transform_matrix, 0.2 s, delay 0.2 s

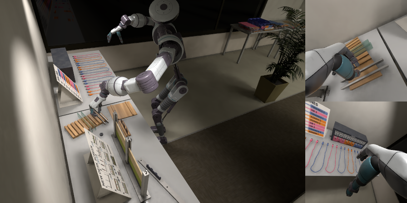R 561 -407 351, 0 0 -100, 100 0 0, 119, tips 21 -14 152, 30 130 154, 6 130 155. L 632 458 71, -3 -4 -100, -74 -67 5, 13, tips 21 -42 153, 30 -75 155, 6 -75 154. Base. Camera 309 1618 1150, -9 -77 -63, -100 5 8
right matrix: 0.000 1.000 0.001 0.561 1.000 0.000 0.000 -0.407 0.000 0.001 -1.000 0.351; gripper: 0.119; thumb: 0.021 -0.014 0.152; index: 0.030 0.130 0.154; middle: 0.006 0.130 0.155
left matrix: 0.670 -0.742 -0.034 0.632 -0.742 -0.669 -0.039 0.458 0.006 0.051 -0.999 0.071; gripper: 0.013; thumb: 0.021 -0.042 0.153; index: 0.030 -0.075 0.155; middle: 0.006 -0.075 0.154
base: 0.000 0.000 0.000

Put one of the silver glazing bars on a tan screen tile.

right matrix: 0.000 1.000 0.001 0.562 1.000 0.000 0.000 -0.407 0.000 0.001 -1.000 0.351; thumb: 0.021 -0.013 0.152
left matrix: 0.670 -0.742 -0.030 0.632 -0.742 -0.669 -0.040 0.458 0.010 0.049 -0.999 0.040; index: 0.030 -0.074 0.154
